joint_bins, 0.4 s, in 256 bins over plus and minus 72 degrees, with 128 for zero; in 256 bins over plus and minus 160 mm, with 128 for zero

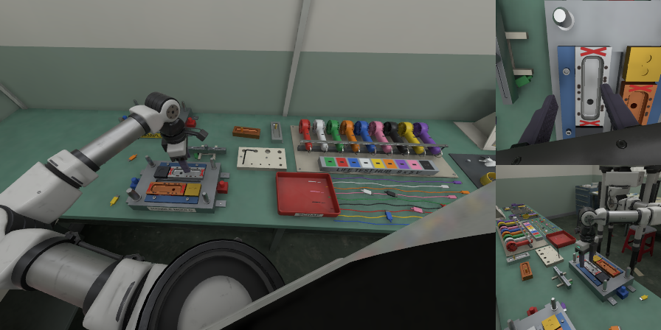R joints -60 93 87 114 86 91 47, 692 22 88, 0 0 -100, -98 20 0, 56. Torso joints 601. Base. Head -22 52. Camera 239 -28 585, 57 -23 -79, -38 -93 0

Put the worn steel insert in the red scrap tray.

124 127 129 132 129 127 144 131 128 128 128 128 128 128
